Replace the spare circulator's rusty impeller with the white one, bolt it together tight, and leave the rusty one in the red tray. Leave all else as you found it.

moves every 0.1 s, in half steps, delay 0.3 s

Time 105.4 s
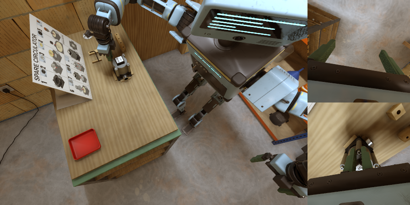C566 R444678393500600500532500595013e474628464 L605657249501600500559500419110e677615272

R506500495501570498500
R502500499502528501500
hold
R500500500500500500500
R498500499500494500486
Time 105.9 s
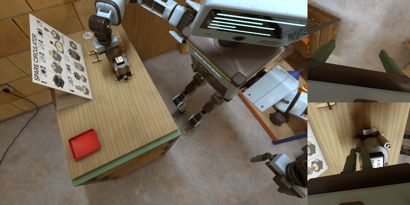C566 R445678392500600500588500547013e474627464 L604657249501600500559500419110e677615272

R498500499500456500500
R500500500500410500500e500500500
R500502500498386499500
R500502500498382499500
R498502499500382500500e500500500
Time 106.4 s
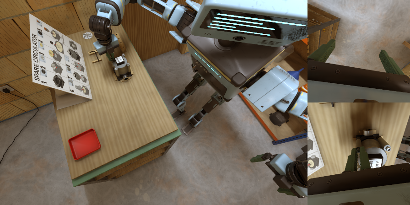C566 R445678392500600501568500573008e474627464 L605657249501600500559500419110e677615272

R498502499500382500500
R498502499500382500500
R498502499498382499500
R498502499498382499500e499506502
R498502499498382499500
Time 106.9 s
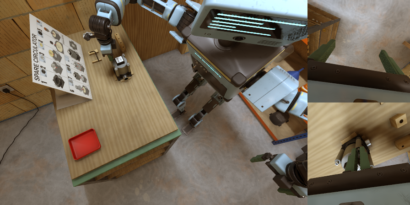C566 R445678392500600501466499594007e474628464 L605657249501600500559500419110e677615272

R498500499498382501500
R498500499498382499500e501500502
R499500498500380500500
R499500498500380500500
R499500498498382499500
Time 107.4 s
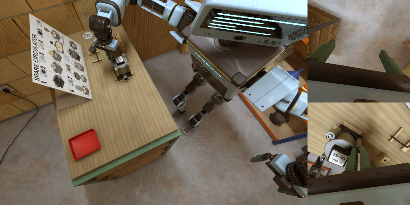C566 R445678392500600500401500513007e473629464 L605657249501600500559500419110e677615272

R501500498498382499500e501500502
R501500498498382499500
R501500498498382499500
R501500498498382499500
R500500500498382499500e500502500
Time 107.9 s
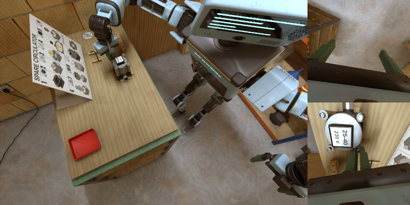C566 R445678392500600500444500417007e473630464 L604657249501600500559500419110e677615272

R500500500500382500500
R500500500500382500500
R500500500500382500500
R500500500498392499510e500500500
R498500499498470499506
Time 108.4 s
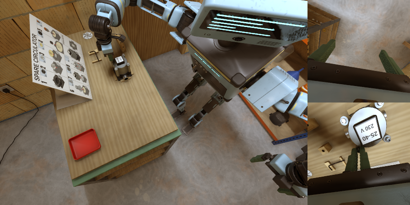C566 R445678392500600500548500412007e473632464 L605657248501600500559500419110e677615272

R497500497500560500500
R497500497500608500500
R496500499500618500500e502492501
R497500503500618500500
R499500504500618500500
